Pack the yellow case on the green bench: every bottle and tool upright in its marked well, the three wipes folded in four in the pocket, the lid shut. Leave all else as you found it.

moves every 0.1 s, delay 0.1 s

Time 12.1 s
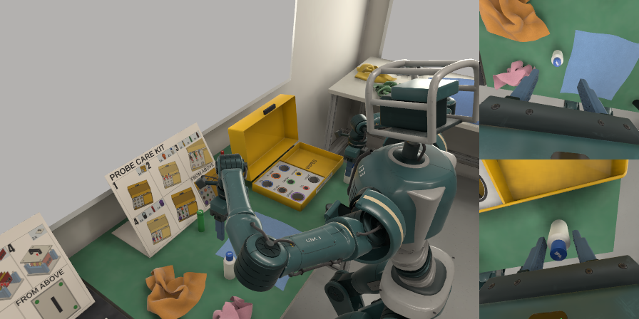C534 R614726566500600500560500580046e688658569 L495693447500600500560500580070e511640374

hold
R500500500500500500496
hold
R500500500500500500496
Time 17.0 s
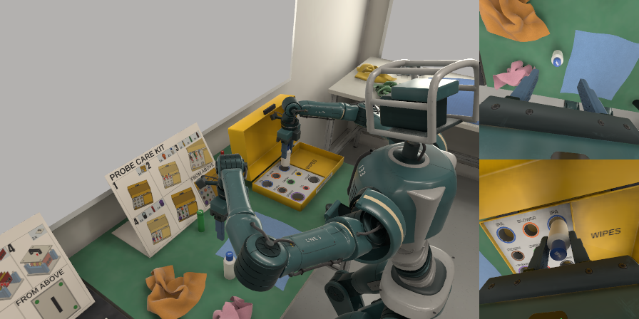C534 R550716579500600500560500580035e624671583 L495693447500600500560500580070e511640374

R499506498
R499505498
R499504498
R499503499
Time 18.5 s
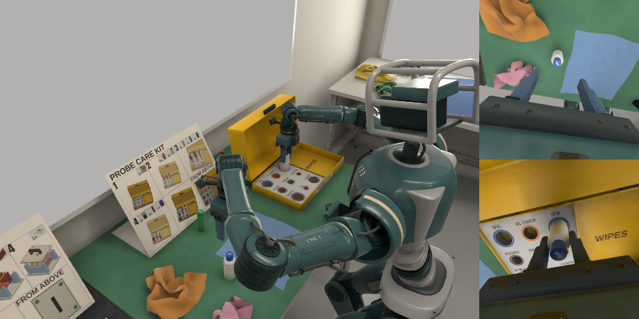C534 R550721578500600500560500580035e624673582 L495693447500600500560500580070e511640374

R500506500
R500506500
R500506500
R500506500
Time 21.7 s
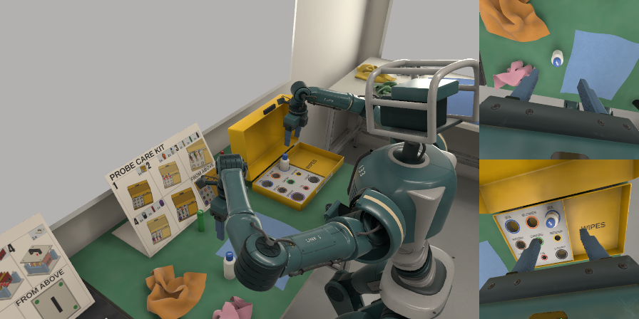C534 R556695581492599506560500580080e631663584 L495693447500600500560500580070e511640374

R518466509504500506512e522485502 Le500500501
R517466508504500506500e521484501
R516467508504500505508
R514472507503500504500
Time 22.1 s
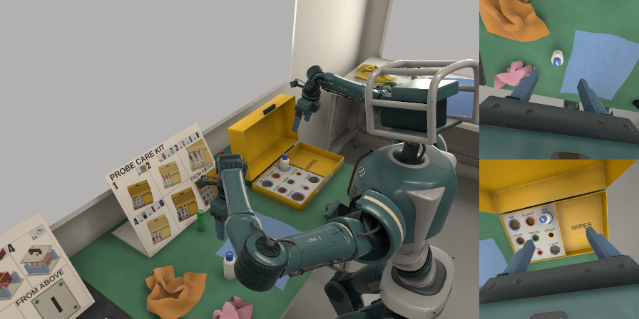C534 R564680585483598512560500580098e640657585 L495693447500600500560500580070e511640374

R511478506503500503500
R507485504502500502500
R504492502501500501500e506493499
R502496501
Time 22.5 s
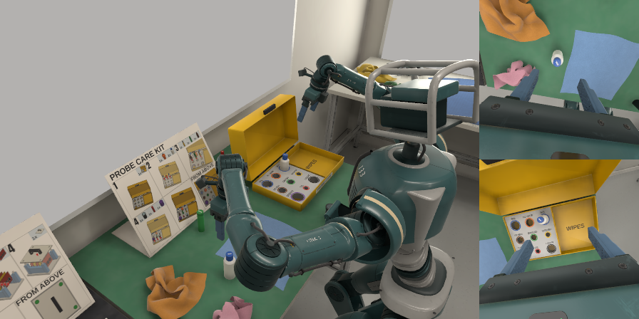C534 R567673587480597515560500580098e644654585 L495693447500600500560500580070e511640374

hold
R500500500
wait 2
L500502500
L500505499
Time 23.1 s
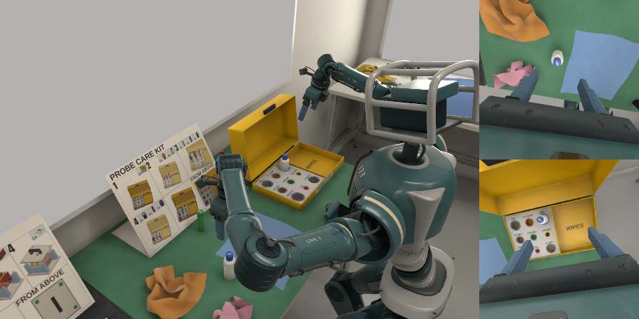C534 R568672587479597515560500580098e645654585 L495693447500600500560500580070e511640374

L500509499
L500512499500500499497
L500517498
L500521497
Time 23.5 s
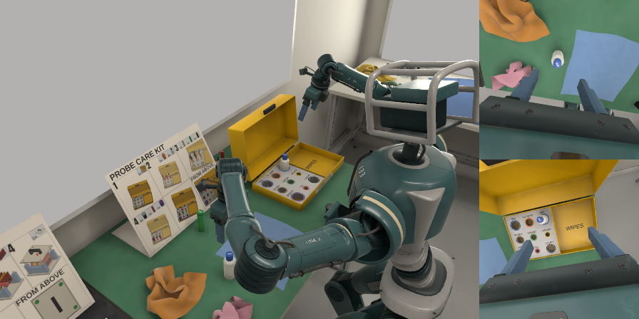C534 R568672587479597515560500580098e645654585 L495697446501600500560500580067e510643373

L500522498
L501523498500500500495
L501524499
L500525499500500500497e497514499
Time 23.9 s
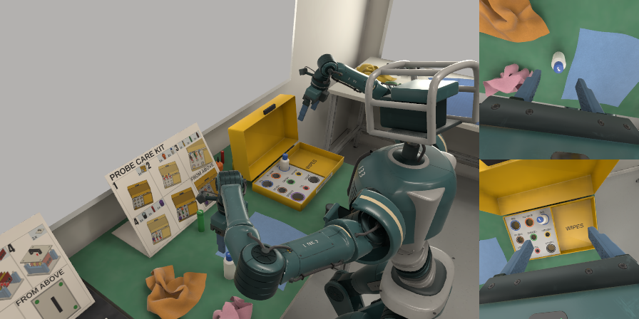C534 R568672587479597515560500580098e645654585 L495707445501600500560500580062e510646373

L499525499e497512500
L500525499501500500497
L500523500
L500521500
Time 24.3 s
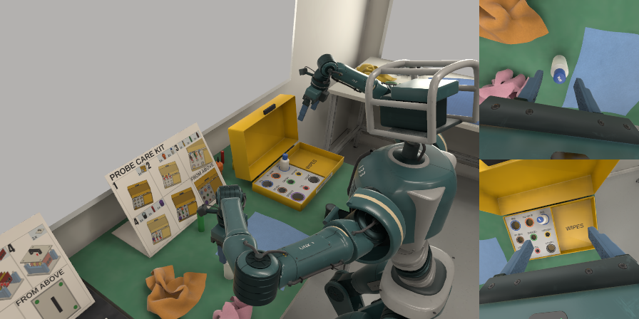C534 R568672587479597515560500580098e645653585 L495718445501600500560499580056e509650373

L500518501
L500514501
L500510500
L500505500500500500497
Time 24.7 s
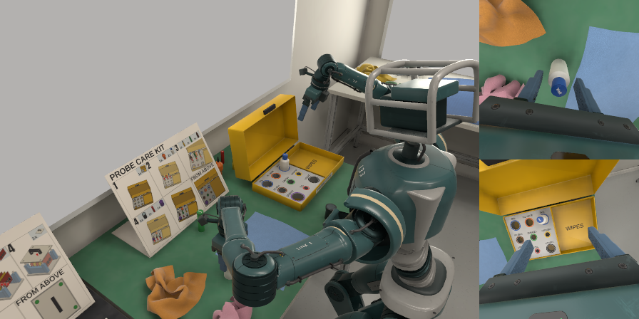C534 R568672587480597515560500580098e645653585 L495726445501600500560499580056e508652374

L500502500500500500497
hold
hold
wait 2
L500500500500500500496
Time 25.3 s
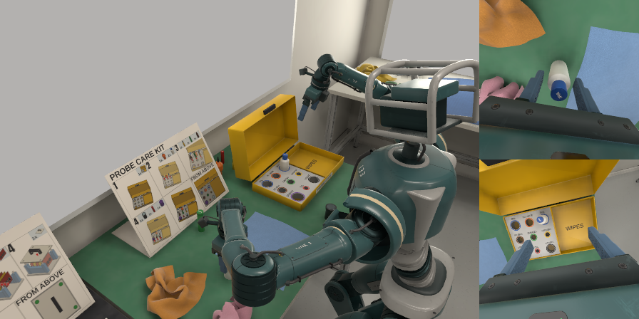C534 R568672587479597515560500580098e645653585 L495727445501600500560499580053e508652374

hold
L500500500500500500496
hold
L500500500500500500496
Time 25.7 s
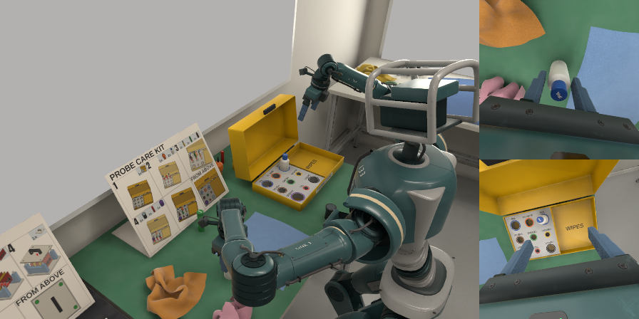C534 R568672587480597515560500580098e645653585 L495727445501600500560499580045e508652374

hold
L500500500500500500496
hold
L500500500500500500496
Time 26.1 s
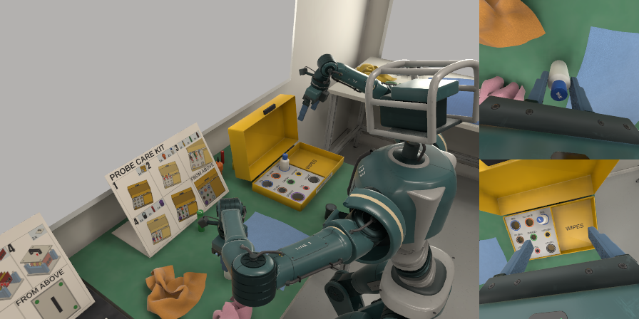C534 R568672587479597515560500580098e645653585 L495727445501600500560499580037e508652374

hold
L500500500500500500496
hold
L500500500500500500496
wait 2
L500497500
L500493500
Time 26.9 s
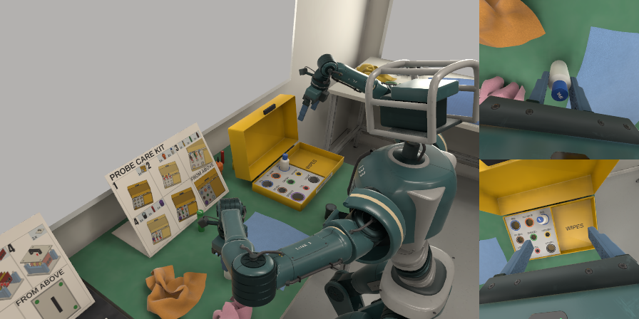C534 R568672587480597515560500580098e645653585 L495726445501600500560499580035e508652374

L500486500
L500479500
L501471500
L502466502
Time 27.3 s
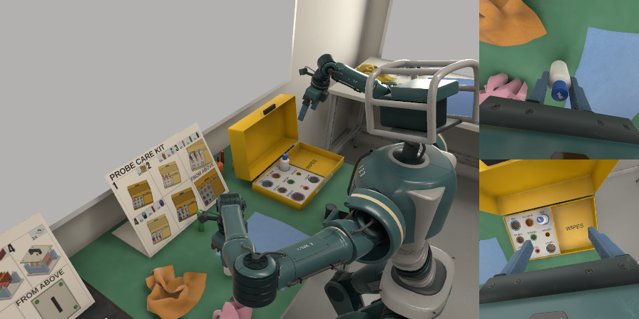C534 R568672587480597515560500580098e645653585 L495719445501600500560499580035e509651372

L503465508
L505469516
L508478526
L511488534
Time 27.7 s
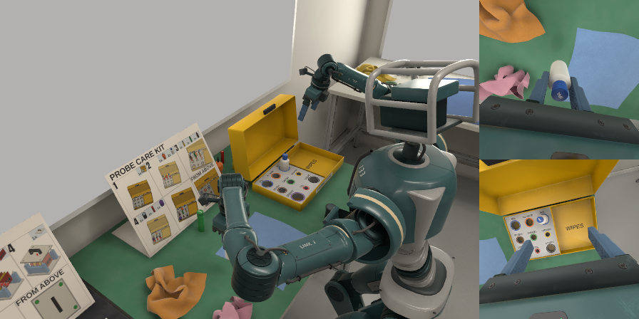C534 R568672587480597515560500580098e645653585 L497705450500600500560499580035e507645378

L512496537e487483535
L511499537e489484536
L511500537e491486537
L512501537
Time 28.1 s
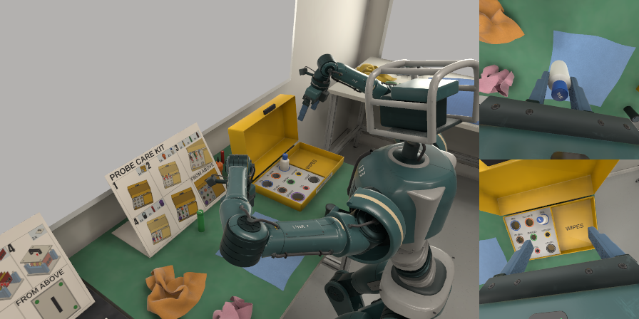C534 R568672587480597515560500580098e645653585 L502703466500600500560500580035e501638394

L512500537
L512500538
L512500538
L512501538
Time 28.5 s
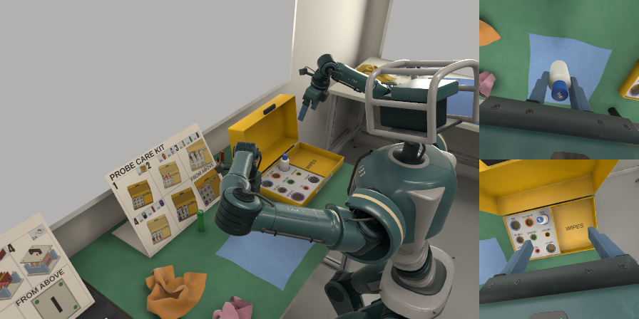C534 R568672587480597515560500580098e645653585 L507703483500600499560500580035e499635412

L512500537
L512500537e504496538
L512500537e506496538
L511501536e507500536
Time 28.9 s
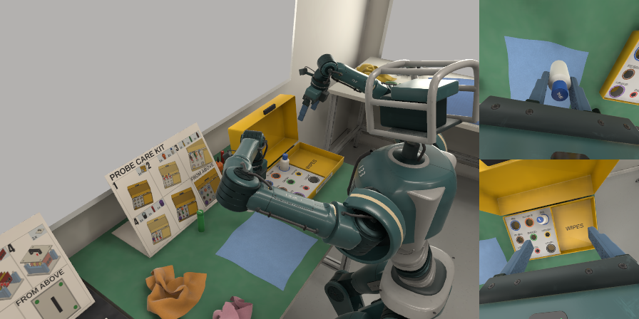C534 R568672587480597515560500580098e645653585 L512703499500600500560500580035e501634429

L511501537e508502536
L512500537e510502536
R500500500500500501500 L512500537e512503535
L512500537e514505535
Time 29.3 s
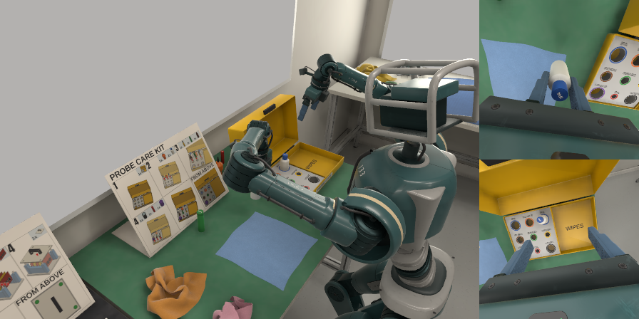C534 R568672587479597515560500580098e645653585 L517704516500600500560500580035e506635445

L512500537e516506534
L512500537e518507534
L511500537e520507533
L511501537500500499500e523508533
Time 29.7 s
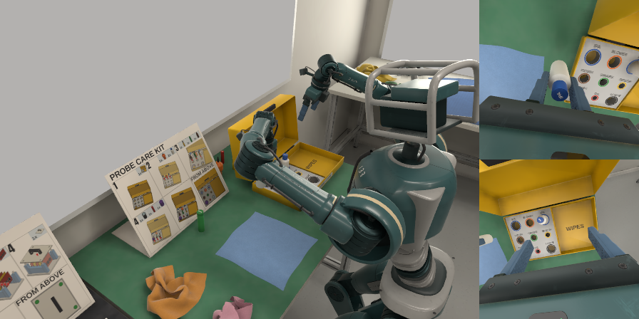C534 R568672587479596515560500580098e645654585 L522704532500600500560500580035e514638461

L512503536e525511532
L511505534
L508509525
L504513515
